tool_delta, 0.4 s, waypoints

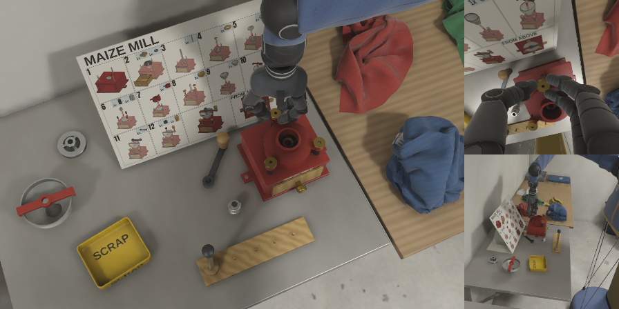R 81 1070 561, 0 100 0, 100 0 4, 13, tips 0 -19 176, 15 17 177, -15 16 176. Base. Camera 1213, -1 92 40, 100 1 0

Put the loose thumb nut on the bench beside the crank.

R501501500501501406487t500511496i500490496m500494498 B500500500
